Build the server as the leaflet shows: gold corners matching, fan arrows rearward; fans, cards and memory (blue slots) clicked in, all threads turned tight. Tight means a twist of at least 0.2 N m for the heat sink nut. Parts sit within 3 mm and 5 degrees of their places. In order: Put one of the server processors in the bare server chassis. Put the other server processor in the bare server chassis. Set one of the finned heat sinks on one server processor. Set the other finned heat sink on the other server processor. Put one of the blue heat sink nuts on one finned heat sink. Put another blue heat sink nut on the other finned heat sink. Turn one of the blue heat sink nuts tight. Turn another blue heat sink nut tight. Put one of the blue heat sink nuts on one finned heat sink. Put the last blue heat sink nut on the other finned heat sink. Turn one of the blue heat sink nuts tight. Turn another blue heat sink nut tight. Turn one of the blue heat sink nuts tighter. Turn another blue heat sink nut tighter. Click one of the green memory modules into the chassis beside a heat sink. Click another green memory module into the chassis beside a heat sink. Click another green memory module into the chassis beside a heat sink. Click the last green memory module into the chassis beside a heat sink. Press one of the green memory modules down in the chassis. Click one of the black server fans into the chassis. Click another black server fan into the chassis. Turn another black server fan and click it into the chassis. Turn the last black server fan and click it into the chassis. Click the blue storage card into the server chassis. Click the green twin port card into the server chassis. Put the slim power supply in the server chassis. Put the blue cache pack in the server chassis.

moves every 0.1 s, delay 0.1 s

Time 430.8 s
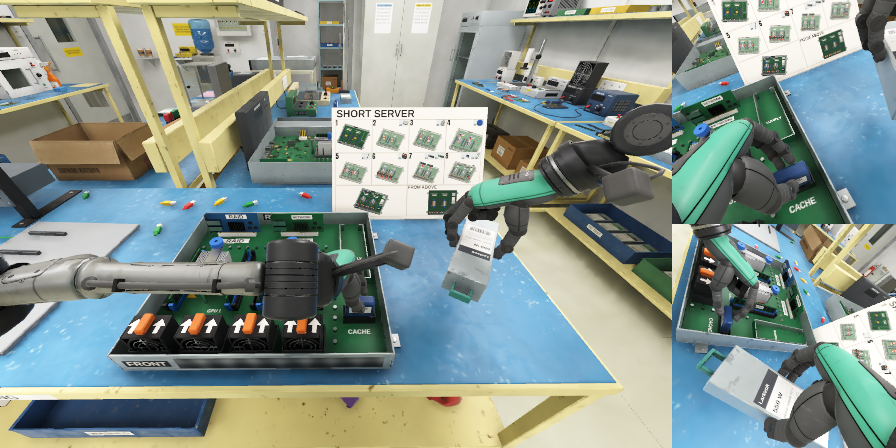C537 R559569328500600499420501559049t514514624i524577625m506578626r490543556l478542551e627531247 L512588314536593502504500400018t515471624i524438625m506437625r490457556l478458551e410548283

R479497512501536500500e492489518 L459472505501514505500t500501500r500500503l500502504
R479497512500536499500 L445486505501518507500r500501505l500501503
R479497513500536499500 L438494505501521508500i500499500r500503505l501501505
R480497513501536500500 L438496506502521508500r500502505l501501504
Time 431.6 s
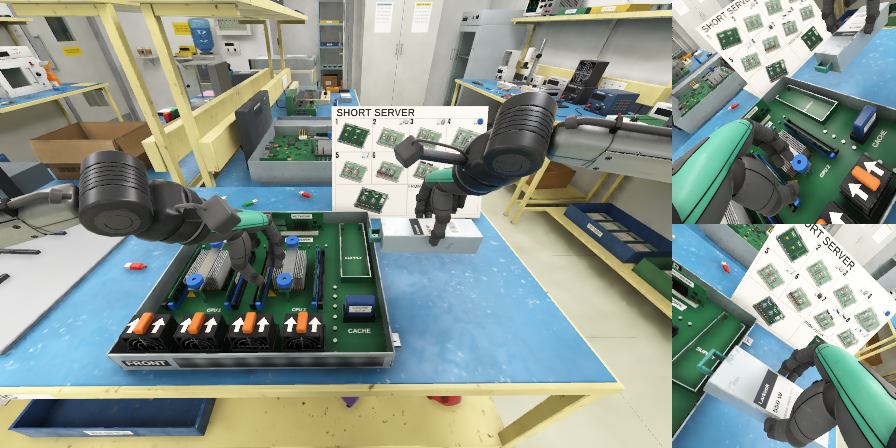C537 R543569339498600500509500600049t514514624i524577625m506578626r490543556l478542551e614523268 L471576317515599493457500410024t515473624i524434625m506433625r490459564l479461558e381538252

R480498512500536499500e457489535 L439498505505521507500r500501501
R480498513500536500500e454491532 L442498504505521507500
R480497513501536500500 L452498503505517506500
R480498512501536499500 L464499502504513504500
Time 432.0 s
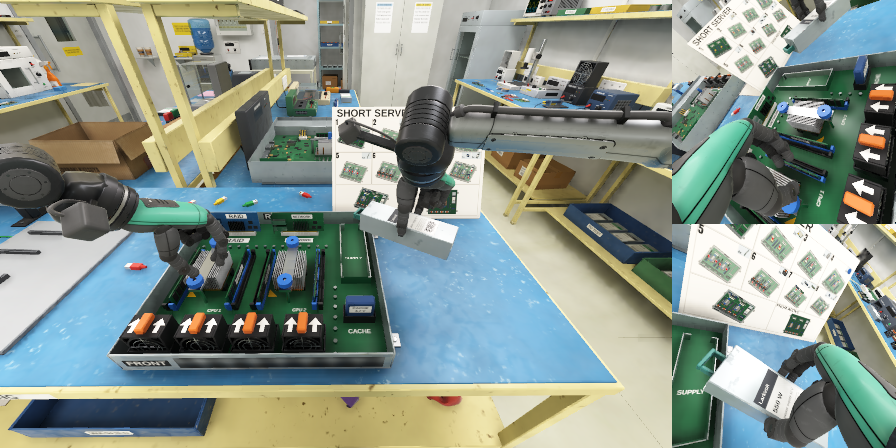C537 R534569344499600500556500583049t514514624i524577625m506578626r490543556l478542551e597518282 L446575319505600497433501426024t515473624i524434625m506433625r490460566l479461560e376537237

R480498512500535499500e446490520 L480499501502507503500
R480498513500535500500e443483513 Le499499499
R481496513501535500500e441483508
R482497512501534499500e443498508
